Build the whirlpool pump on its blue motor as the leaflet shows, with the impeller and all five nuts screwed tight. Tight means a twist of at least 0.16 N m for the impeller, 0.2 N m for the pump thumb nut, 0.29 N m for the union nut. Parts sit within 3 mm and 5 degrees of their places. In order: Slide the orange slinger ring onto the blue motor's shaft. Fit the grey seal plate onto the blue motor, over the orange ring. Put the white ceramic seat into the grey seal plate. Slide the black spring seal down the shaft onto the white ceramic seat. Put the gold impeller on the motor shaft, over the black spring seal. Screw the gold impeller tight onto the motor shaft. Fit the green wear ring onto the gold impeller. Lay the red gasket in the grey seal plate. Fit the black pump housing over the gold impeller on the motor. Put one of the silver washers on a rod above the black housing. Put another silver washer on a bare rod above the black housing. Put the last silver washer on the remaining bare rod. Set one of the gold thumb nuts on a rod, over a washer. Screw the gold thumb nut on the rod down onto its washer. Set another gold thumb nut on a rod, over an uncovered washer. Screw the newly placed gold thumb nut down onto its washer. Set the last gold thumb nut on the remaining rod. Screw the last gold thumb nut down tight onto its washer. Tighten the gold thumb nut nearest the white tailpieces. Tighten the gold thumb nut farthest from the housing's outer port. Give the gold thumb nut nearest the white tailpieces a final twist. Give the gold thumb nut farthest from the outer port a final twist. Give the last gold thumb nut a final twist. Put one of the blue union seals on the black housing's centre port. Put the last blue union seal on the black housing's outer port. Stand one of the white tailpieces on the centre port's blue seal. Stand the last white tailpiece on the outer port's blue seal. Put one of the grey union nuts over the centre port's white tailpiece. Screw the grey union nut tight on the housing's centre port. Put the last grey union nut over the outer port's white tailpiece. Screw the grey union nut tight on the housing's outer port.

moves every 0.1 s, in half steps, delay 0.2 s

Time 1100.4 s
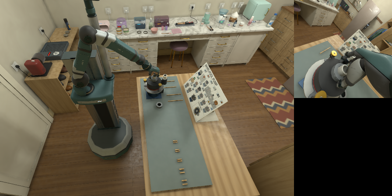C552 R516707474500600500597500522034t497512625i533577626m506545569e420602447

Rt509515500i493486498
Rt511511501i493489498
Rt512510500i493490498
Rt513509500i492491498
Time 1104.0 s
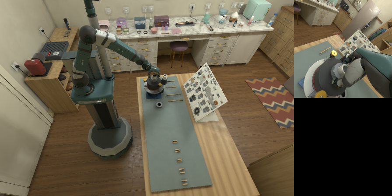C552 R516707474500600500597500522039t517509625i514581626m506545569e420602447

Rt485510499i515492499
Rt496512500i504490499
Rt506514501i496487499
Rt509515500i493486498
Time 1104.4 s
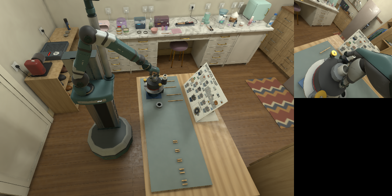C552 R516707473500600500597500522028t493517624i537573625m506545569e420602447

Rt511510501i494490499
Ri493490498
Rt511509501i492491498
Rt512510500i492491498
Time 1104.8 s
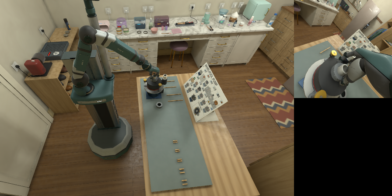C552 R516707473500600500597500522022t496520625i535569626m506545569e420602447

Rt513510499i492491497
Rt514510499i492491497
Rt513511499i492491497
Rt512512499i493490498
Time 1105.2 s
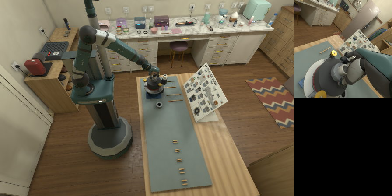C552 R516707474500600500597500522026t499517625i530571626m506545569e420602447

Ri494489498
Rt502499500i498502500
Rt500496500i501505500
Rt499496500
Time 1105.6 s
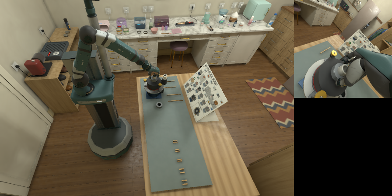C552 R516707474500600500597500522031t507514625i522575626m506545569e420602447

R500500500t495498500i505502500
Rt490502500i509498500
Rt487506500i512495500
R499500499t489507499i511494500
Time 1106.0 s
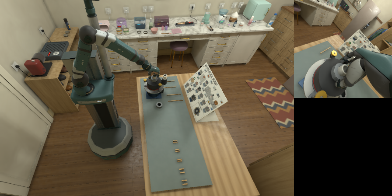C552 R516707474500600500597500522037t504510625i526579626m506545569e420602448

Rt496509500i504492500
Rt504512501i497488499
Rt509515501i492486498
Rt512511501
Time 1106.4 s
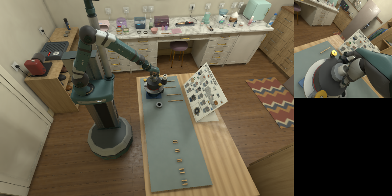C552 R516708474500600500597500522025t493519624i537571626m506545569e420602447

hold
hold
Ri494490498
Rt510510500
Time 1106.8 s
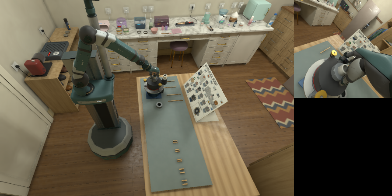C552 R516708473500600500597500522023t496520625i535570626m506545569e420602447

Ri494490497
Rt510510500i494490497
Rt510511500
hold
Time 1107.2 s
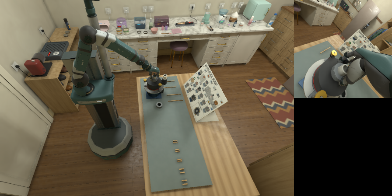C552 R516708473500600500597500522024t497519624i533570626m506545569e420602447

Rt506513500
Rt503507500i499494499
Rt498499500i502502500
Rt498497500i503505500
Rt502495500i499506500
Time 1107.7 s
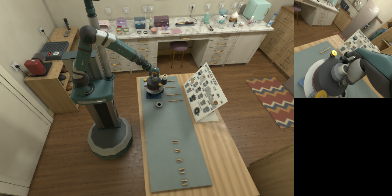C552 R516708474500600500597500522025t497518624i532571625m506545569e420602448

Rt509494500i492507500
Rt515494500i485506500
Rt516495500i484504500
Rt498501500i501500500
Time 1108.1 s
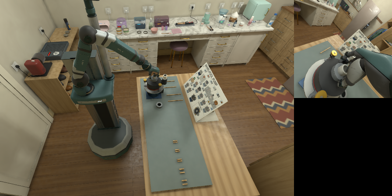C552 R516707474500600500597500522034t502513624i529579626m506545569e420602447

Rt503501500i497502500m500499504
Rt504501500i496502500
Rt507499500i493498500m500499504
Rt504504500
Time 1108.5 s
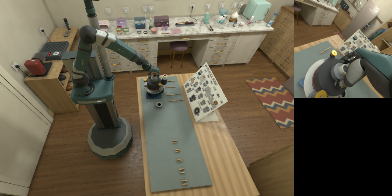C552 R516707474500600500597500522037t508511625i522581626m506544570e420602447

Ri499496500
Ri500495500
Rt500499500i500495500
Rt500501499i500498499
Rt500507499i500494499m500500499
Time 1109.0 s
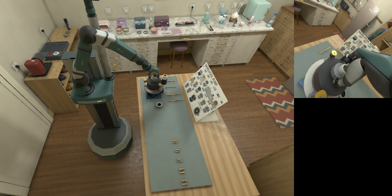C552 R516707473500600500597500522033t515513625i515579626m506543574e420602447

Rt501513498i501489498m500500497
Rt501514498i501487498m500500497
Rt501514498i501486498m500500497
Rm500500497
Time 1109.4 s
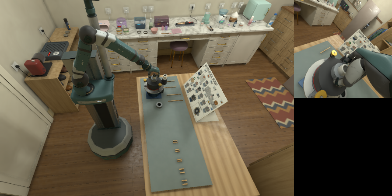C552 R516708473500600500597500522032t515514624i515577625m506543572e420602447

Rm500500497
Rm500500497
hold
Ri502486498m500500497
hold
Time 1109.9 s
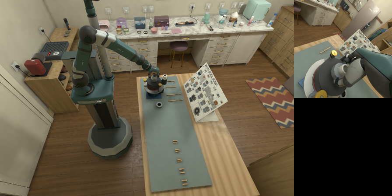C552 R516708474500600500597500523031t515514624i515577625m506544567e420602447

hold
Rm500501498
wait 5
Rt501510499i501491499m500500501
Rt500497500i500503500m500500502
Rt498495500i501505500m500500503
Rt492497500i507503500m500500503
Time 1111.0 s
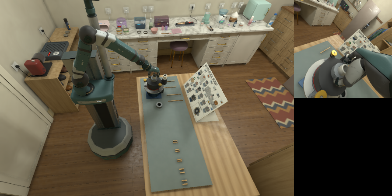C552 R516708473500600500597500522032t515514624i515577625m506544564e420602447

Rt484501500i515499500
Rt480507500i519494500m500500502
Rt484509500i515491500
Rt494511500i506490499m500500502
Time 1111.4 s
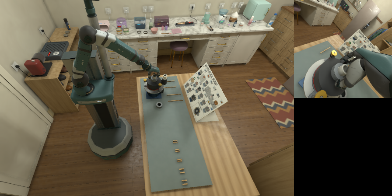C552 R516707473500600500597500522036t503511624i526580625m506544567e420602447

Rt505514500i497487498
Rt510516500i493485497
Rt513512501i493489498
Ri492490498m500500501
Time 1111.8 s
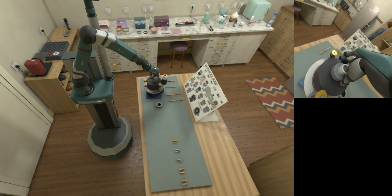C552 R516708473500600500597500522021t494521624i536569625m506544569e420602447

Rt513510500i491491498
Rt514511499i490491498
Rt516511498i490490497
Rt516513498i489490497
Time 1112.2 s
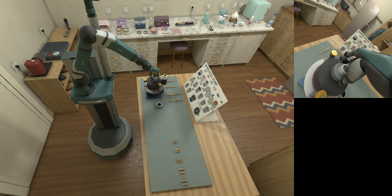C552 R516708473500600500597500522025t498518625i532571625m506544570e420602447

Rt516514497i490489497
Rt514515497i491487497
Rt512516497i495486498
Rt505500500i496501500
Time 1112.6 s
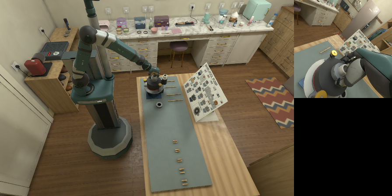C552 R516708474500600500597500522031t508514624i521576625m506544570e420602447

Rt503497500i498504500
Rt501496500i499505500
Rt496497500i504503500
Rt487500500i513500500
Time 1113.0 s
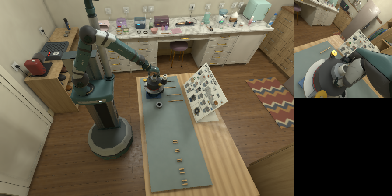C552 R516708474500600500597500523035t517512624i513579625m506544570e420602447

Rt479505500i520495500
Rt479509499i520492500
Rt488510500i512491500
Rt499513500i501488499
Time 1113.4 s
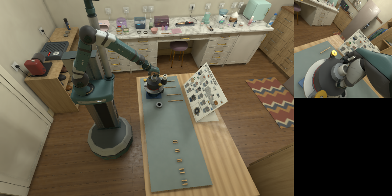C552 R516707474500600500597500522034t501512625i530579625m506544570e420602447

Rt508516501i494485498
Rt510516500i492486497
Rt512511501i492489498
Rt513510500i491490497
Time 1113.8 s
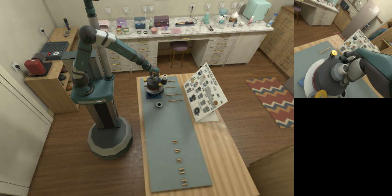C552 R516708473500600500597500522021t494521624i536569625m506544570e420602447

Rt515510499i491491497
Rt516511499i490491497
Rt516512498i489490497
Rt516513498i489489498
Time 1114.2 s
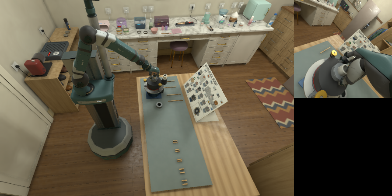C552 R516708473500600500597500522026t499518624i531572625m506544570e420602447

Rt515515497i491488497
Rt513516497i493486497
Ri496486498
Rt504498500i497503500
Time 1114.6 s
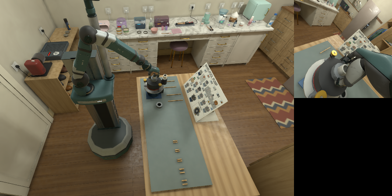C552 R516708473500600500597500522031t512514624i518576625m506544570e420602447

Rt503496500i499505500
Rt500496500i501505500
Rt491498500i509502500
Rt482503500i518497500
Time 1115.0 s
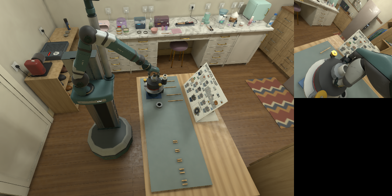C552 R516708474500600500597500523035t516512624i513579625m506544570e420602448

Rt478507500i522493500
Rt484509500i516491500
Rt495512500i505489499
Rt505515500i495486498
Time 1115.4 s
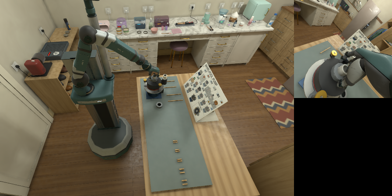C552 R516707474500600500597500522032t497514625i534577626m506544570e420602447

Rt509517500i491485497
Rt512512501i492489498
Rt512511500i492490498
Rt514510500i491490498
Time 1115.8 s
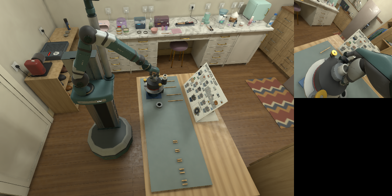C552 R516708473500600500597500522021t494521624i535569625m506544570e420602447

Rt515511499i490491497
Rt517511498i490491497
Rt517513498i489490497
Rt517514498i490489498
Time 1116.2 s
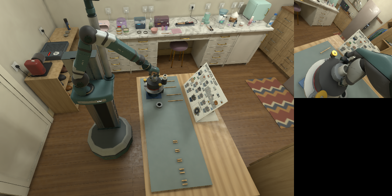C552 R516708474500600500597500523025t498517624i530571625m506544570e420602448

Rt515515498i490488498
Rt514516498
Rt508499500i493503500
Rt507496500i495505500
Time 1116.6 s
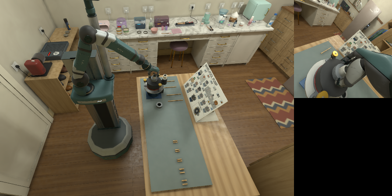C552 R516708475500600500597500523031t510515624i518576626m506544570e420602448

Rt501495499i497506499
Rt494497499i506503499
Rt485501500i515499500
Rt478506500i521494500
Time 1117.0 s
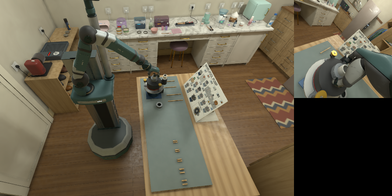C552 R516707474500600500597500523036t517511624i513580626m506544570e420602448

Rt480508500i519492500
Rt490510500i509491499
Rt502514501i499488499
Rt509516500i493485498
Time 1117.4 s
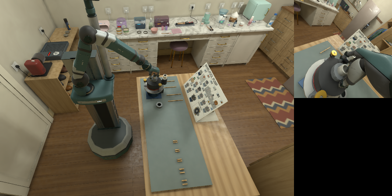C552 R516707473500600500597500522031t496514624i534576625m506544570e420602447

Rt512512501i492488498
Rt512511501
Rt513510500i492490497
Rt515510499i491490497
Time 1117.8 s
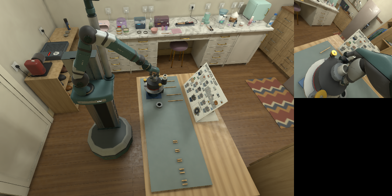C552 R516708473500600500597500522021t495521624i535569625m506544570e420602447

Rt517510499i489491497
Rt518511498i488491497
Rt519512498i488490497
Rt520513499i490489498
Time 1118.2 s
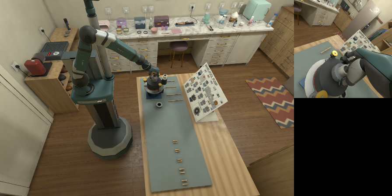C552 R516708474500600500597500523026t498518623i528572625m506544570e420602448

Rt519515499i492488498
Rt510500500i493503500
R505500488500502500500t505497500i495505500
Rt501494500i497507500
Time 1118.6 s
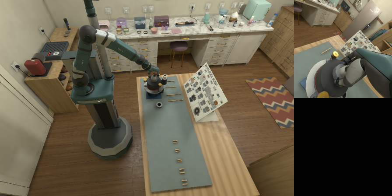C552 R516708475500600500597500524029t516516624i517575625m506544570e420602448

Rt496496500i502504500
Rt488499500i511501500
Rt480504500i519496500
R499500499t478508500i521492500
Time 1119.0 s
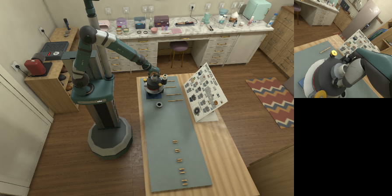C552 R516708473500600500597500523037t517511624i514581626m506544570e420602447

Rt485510500i513491500
Rt497512500i503489499
Rt507516500i494486498
Rt510516500i492485497
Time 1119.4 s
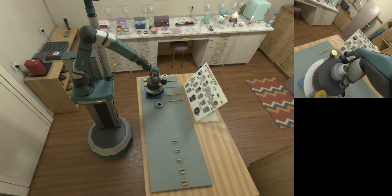C552 R516708473500600500597500523026t493518624i537573626m506544570e420602447

Rt512511501i492489498
Rt513510500
Rt515510500i491490497
Rt517510499i490491497
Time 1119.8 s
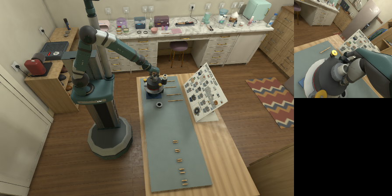C552 R516708473500600500597500523021t494521624i534569625m506544570e420602447

Rt518511499i489491497
Rt519512498i488491497
Rt519513498i489489497
Rt517515498i491488498
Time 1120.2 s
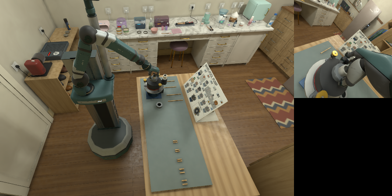C552 R516708474500600500597500523028t501516624i527573625m506544570e420602448

Ri494487498
Rt506512498i496491498
Rt502502499i496500499
Rt501494500i496507500
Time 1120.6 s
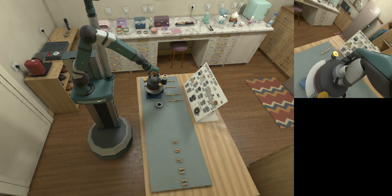C552 R516708475500600500597500524029t517516624i517574626m506544570e420602448

hold
R500498492t498496500i499504500
Ri501502500
R500500500t497499500i502501500
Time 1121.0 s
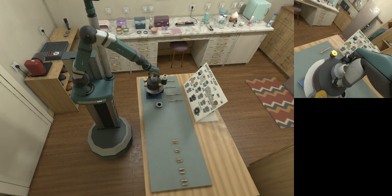C552 R516708473500600500597500523037t518511624i513581626m506544570e420602448

Rt501500500i499500500
Rt500501500i500501500m500500502
Rt499501501i501501500m500499504
Rm500499504
Rt499501500i501500500
